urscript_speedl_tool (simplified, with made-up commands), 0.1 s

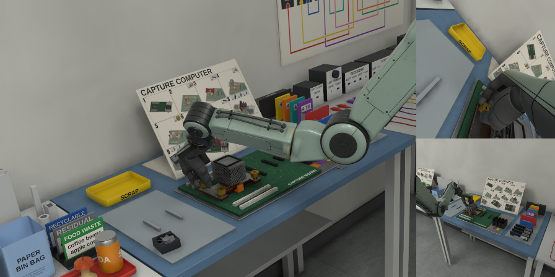R -90 643 1350, 24 96 15, -52 0 85, 12, tips 13 40 148, 30 68 149, 7 73 150, -14 52 67. Base. Camera 1493, -4 36 93, 99 11 0

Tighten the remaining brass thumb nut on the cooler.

speedl(in_tool([0.000, 0.003, -0.005, 0.00, 0.01, 0.03]), a=5)
rq_move(255)
set_thumb([0.000, 0.000, 0.000])
set_index([0.000, 0.000, 0.000])
set_middle([0.000, 0.000, 0.000])
set_ring([0.000, 0.000, 0.000])
set_base([0.000, 0.000, 0.00])
